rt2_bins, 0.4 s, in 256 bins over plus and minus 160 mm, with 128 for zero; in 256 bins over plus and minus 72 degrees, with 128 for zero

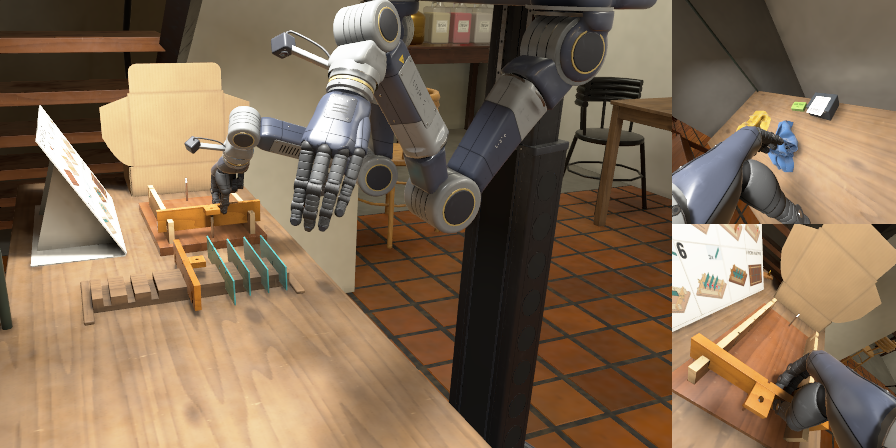R 338 -455 844, 3 -2 -100, -23 -97 2, 6, tips 15 36 123, 24 57 125, 6 57 125, -10 41 58, -21 38 54. L 553 197 1071, 9 -13 -99, -74 -67 2, 96, tips 15 12 123, 21 -106 124, 4 -106 125, -13 -107 122, -28 -104 102. Base. Camera 1014 843 1328, -58 -74 -34, -80 61 3

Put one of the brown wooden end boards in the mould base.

0 129 128 126 128 128 128 255 128 128 128 128 128 128 128 128 128 128 128 128 128 128 128 128 128 128 128 128 128 0 128 128 128 128 128 128 128 128 128 128 128 128 128 128 128 128 128 128
